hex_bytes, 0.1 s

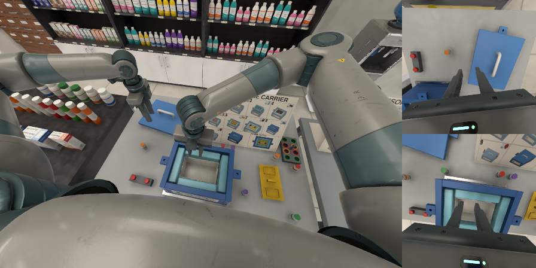R -23 527 235, 0 100 0, 98 0 -19, 34. L -251 514 429, 0 100 0, 2 0 100, 40. Base. Camera 692, 0 85 53, 100 0 0

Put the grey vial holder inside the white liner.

87E948806800800800BCA8057F8804800800800B0A800800800
